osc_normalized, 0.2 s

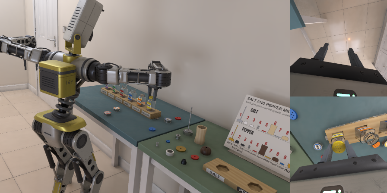R 405 -328 124, 0 0 -100, 34 94 0, 39. L 215 593 163, 0 0 -100, -74 67 0, 63. Base. Camera -984 -1035 644, 83 45 -32, 50 -86 10

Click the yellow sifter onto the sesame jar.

[0.002, -0.002, 0.042, 0.000, 0.000, 0.000, 0.49, 0.000, 0.000, 0.000, 0.000, 0.000, 0.000, -0.15, 0.000, 0.000, 0.000]
